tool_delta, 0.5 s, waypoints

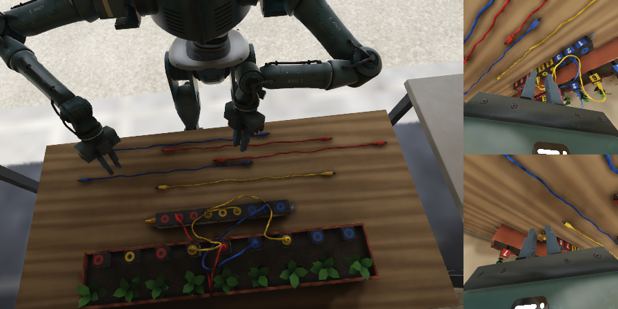R -401 782 301, 16 88 -44, 61 26 75, 19. L -5 723 344, -12 89 -44, 69 -24 -68, 19. Base. Camera 1729, -4 92 40, 100 4 0

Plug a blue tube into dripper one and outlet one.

R568469502487546453500 L502455549512548543500 B500500500
